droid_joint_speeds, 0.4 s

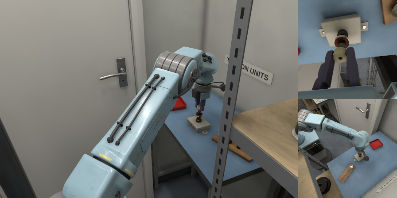R joints -36 63 8 50 -30 80 -164, 595 437 106, -1 0 -100, 6 -100 0, 23. Torso joints 524. Camera 126 -249 609, 28 83 -49, 94 -35 -5

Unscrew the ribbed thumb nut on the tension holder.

[0.00, -0.01, -0.01, 0.01, 0.02, -0.01, 0.04, 0.47, 0.000]
